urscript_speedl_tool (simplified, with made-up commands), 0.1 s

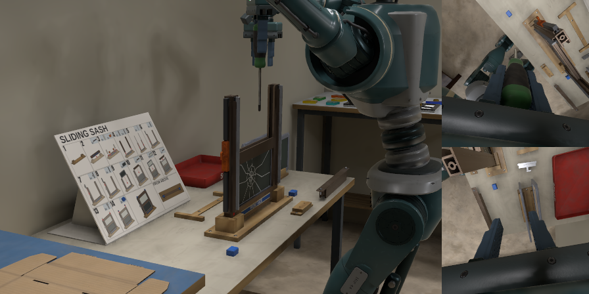R 129 140 1877, 1 100 1, -89 0 45, 39. L 91 72 1417, 0 100 0, -15 0 99, 29. Base. Camera 558, 0 21 98, 100 0 0

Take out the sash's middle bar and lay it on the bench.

right: speedl(in_tool([0.255, -0.088, -0.014, -0.04, -0.05, 0.00]), a=5)
right: rq_move(156)
left: speedl(in_tool([0.000, 0.000, 0.000, 0.00, 0.00, 0.00]), a=5)
left: rq_move(254)
set_base([0.000, 0.000, 0.00])
